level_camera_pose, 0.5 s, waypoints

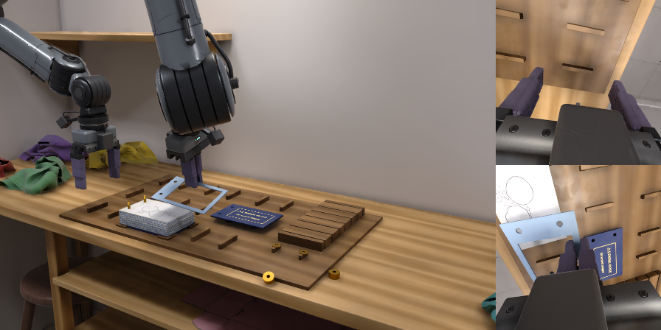R -120 338 1098, 6 97 25, 51 -25 82, 8. L -358 362 1188, 0 100 0, -54 0 -84, 94. Base. Camera 452, 0 27 96, 100 0 0
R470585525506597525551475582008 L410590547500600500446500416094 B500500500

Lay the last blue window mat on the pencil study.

R453588537500600500552500585000 L410591547
